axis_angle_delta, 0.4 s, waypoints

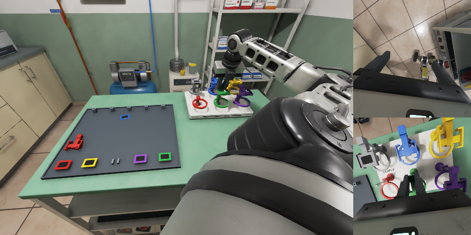R 259 -664 982, 19 -24 -95, -78 -63 0, 15. L 420 358 1068, 0 0 -100, 0 -100 0, 110. Base. Head -55 40. Camera 89 -70 1285, 44 -63 -64, -82 -57 0

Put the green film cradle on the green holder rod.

right position: 0.0 0.0 -0.3; rotation: -0.08 -0.77 0.63 0.1; gripper: 0.0
left position: 0.0 0.0 0.0
